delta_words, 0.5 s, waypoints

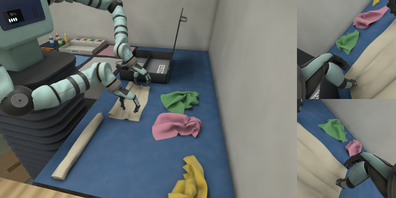R -85 486 608, 1 100 0, 97 -1 -24, 41, tips 12 13 105, 18 66 105, 3 66 105. L -37 486 825, 2 100 0, -98 2 22, 39, tips 12 -13 105, 18 -65 105, 3 -65 106. Base. Camera 527, 0 58 81, 100 0 0

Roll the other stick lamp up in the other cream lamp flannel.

R right 5 down 3 near 2 tipright 1 open 7t500497500i500503500m500503500 L right 3 down 3 away 1 tipaway 0 open 8t500502500i500497500m500496500
